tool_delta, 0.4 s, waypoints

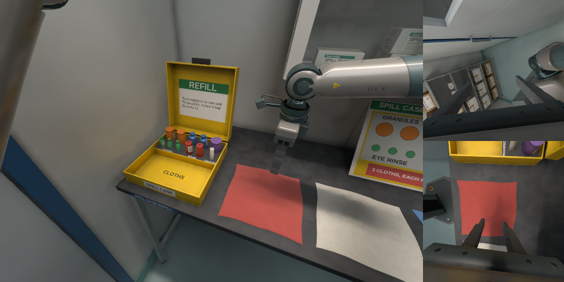R 208 378 394, 0 100 0, 47 0 88, 51. L -290 -151 -104, -22 73 -64, 37 67 64, 128. Base. Head -2 36. Camera 514, 0 59 81, 100 0 0

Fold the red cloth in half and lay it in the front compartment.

R500500537 L503525527500500500500 B500500500
